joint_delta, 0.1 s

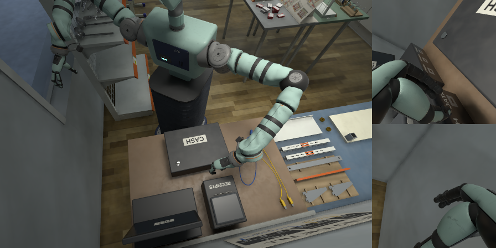R joints 33 126 -31 127 105 -43 50, 413 -391 283, 0 0 -100, 100 0 0, 81, tips 13 -10 103, 18 89 104, 3 90 105. L joints 65 101 -83 103 140 -37 -51, 451 412 136, 8 6 -99, -63 78 0, 21, tips 13 -20 105, 18 -53 106, 4 -55 105. Torso joints 243. Base. Camera 714 367 926, -45 -20 -87, -44 90 2

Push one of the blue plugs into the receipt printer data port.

L501501499502495501505491t500495500i500506500m500505500 B500500500
